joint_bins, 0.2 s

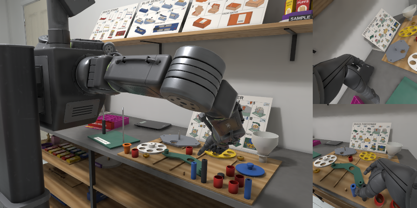R joints 78 106 -108 116 139 -25 -20, 366 -358 128, 0 64 -77, 100 0 0, 27, tips 13 12 105, 13 67 106, 5 37 62, -8 34 55, -18 33 50. L joints 132 53 -125 100 102 -51 20, 562 234 336, 0 -1 -100, -92 39 0, 81, tips 13 10 103, 18 -89 104, 3 -90 105, -11 -90 102, -24 -88 86. Torso joints 752. Base. Camera -337 -715 420, 76 63 -16, 64 -77 1

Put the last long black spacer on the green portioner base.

126 128 130 130 125 129 131 87 128 128 128 128 128 128 128 128 128 128 128 128 128 128 128 128 130 128 128 128 128 127 255 128 128 128 128 128 128 128 128 128 128 128 128 128 128 128 128 128 128 128
